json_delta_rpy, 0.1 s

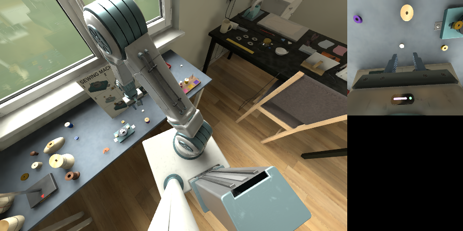R 434 177 87, 1 0 -100, -29 96 0, 41. Base. Camera -21 125 763, 39 -18 -90, -42 -91 0

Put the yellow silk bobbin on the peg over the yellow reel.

{"arm": {"position": {"x": -4.9, "y": 23.4, "z": -3.8}}}
